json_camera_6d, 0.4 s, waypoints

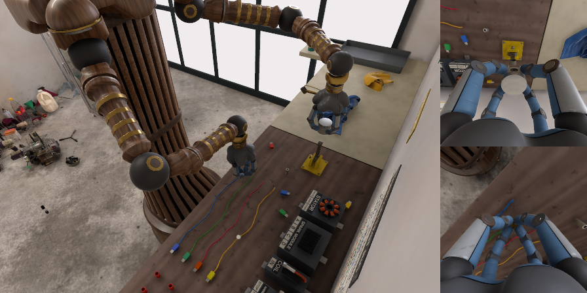R 110 117 1224, 16 70 69, 83 28 -48, 12, tips 0 -15 178, 16 0 178, 0 17 178, -16 0 178. L 435 -88 1102, 10 69 72, -20 -70 69, 47, tips 0 33 178, 33 0 178, 0 -33 178, -34 0 178. Base. Camera 1016, -8 -70 -71
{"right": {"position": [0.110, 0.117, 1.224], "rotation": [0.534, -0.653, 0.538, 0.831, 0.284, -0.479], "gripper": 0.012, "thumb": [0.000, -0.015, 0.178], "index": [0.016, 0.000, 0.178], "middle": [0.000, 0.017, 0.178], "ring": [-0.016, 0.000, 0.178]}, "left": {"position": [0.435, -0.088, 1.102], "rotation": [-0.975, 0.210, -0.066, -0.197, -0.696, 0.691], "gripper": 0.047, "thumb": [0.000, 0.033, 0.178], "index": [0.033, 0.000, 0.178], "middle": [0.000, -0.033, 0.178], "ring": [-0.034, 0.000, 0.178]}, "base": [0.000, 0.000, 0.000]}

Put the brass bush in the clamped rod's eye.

{"right": {"position": [0.135, 0.077, 1.210], "rotation": [0.625, -0.669, 0.402, 0.683, 0.220, -0.696], "gripper": 0.000, "thumb": [0.000, -0.007, 0.173], "index": [0.006, 0.000, 0.173], "middle": [-0.001, 0.005, 0.172], "ring": [-0.004, 0.000, 0.172]}, "left": {"position": [0.434, -0.088, 1.102], "rotation": [-0.975, 0.210, -0.066, -0.197, -0.696, 0.691], "gripper": 0.032, "thumb": [0.000, 0.021, 0.172], "index": [0.015, 0.000, 0.170], "middle": [0.000, -0.016, 0.171], "ring": [-0.015, 0.000, 0.169]}, "base": [0.000, 0.000, 0.000]}
